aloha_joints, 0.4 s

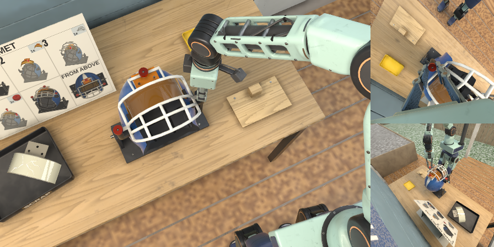R joints 1 37 33 99 -25 51 -21, 495 203 1003, 1 0 -100, -90 44 -1, 25. Torso joints 433. Base. Camera 115 367 1976, 30 -9 -95, -29 -96 0
[0.016, 0.647, 0.577, 1.735, -0.441, 0.884, -0.368, 0.18, 0.433, 0.000, 0.000, 0.000]

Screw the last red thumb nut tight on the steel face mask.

[0.021, 0.650, 0.585, 1.735, -0.448, 0.886, -0.289, 0.29, 0.434, 0.000, 0.000, 0.000]
